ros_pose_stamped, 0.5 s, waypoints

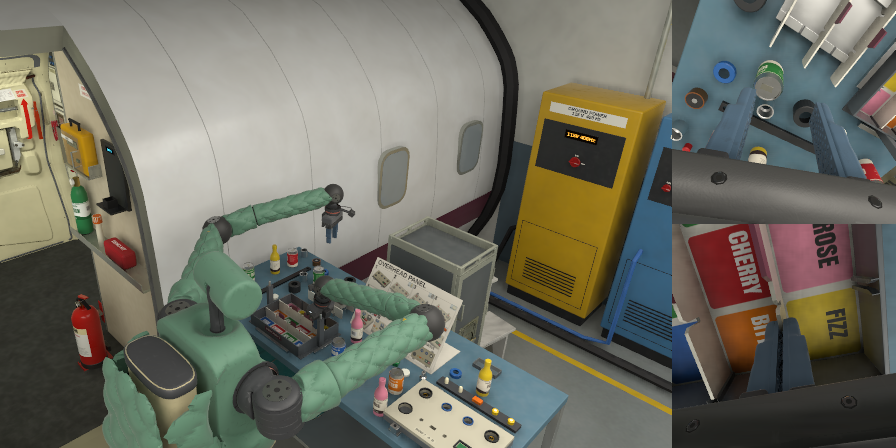R 648 219 52, 0 21 -98, 100 1 0, 2. L 918 418 271, -1 0 -100, -95 -32 0, 46. Base. Camera -604 -1103 1447, 63 62 -46, 71 -70 3
right_pose: {position: {x: 0.6480, y: 0.2192, z: 0.0518}, orientation: {x: -0.700, y: -0.707, z: -0.075, w: 0.074}}
right_gripper: {position: 0.0017}
left_pose: {position: {x: 0.9180, y: 0.4181, z: 0.2706}, orientation: {x: 0.812, y: -0.584, z: -0.003, w: 0.000}}
left_gripper: {position: 0.0455}
base: {forward: 0.0000, left: 0.0000, turn_left: 0.000}

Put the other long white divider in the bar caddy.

right_pose: {position: {x: 0.6475, y: 0.2189, z: 0.0479}, orientation: {x: -0.702, y: -0.704, z: -0.074, w: 0.075}}
right_gripper: {position: 0.0000}
left_pose: {position: {x: 0.9177, y: 0.4183, z: 0.2708}, orientation: {x: 0.812, y: -0.584, z: -0.004, w: 0.000}}
base: {forward: 0.0000, left: 0.0001, turn_left: 0.001}
